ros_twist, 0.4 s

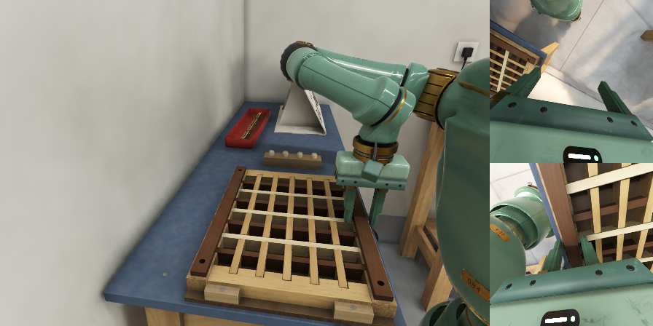R 350 -99 36, 1 0 -100, 94 -34 0, 34. L 356 207 221, 0 0 -100, 0 100 0, 110. Base. Camera 644 323 361, -16 -89 -42, -98 17 0

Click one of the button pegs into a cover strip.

right_twist: {linear: {x: 0.013, y: -0.096, z: 0.059}, angular: {x: 0.00, y: 0.00, z: 0.00}}
right_gripper: {position: 0.034}
left_twist: {linear: {x: 0.000, y: 0.000, z: 0.000}, angular: {x: 0.00, y: 0.00, z: 0.00}}
left_gripper: {position: 0.110}
cmd_vel: {linear: {x: 0.000, y: 0.000}, angular: {z: 0.000}}
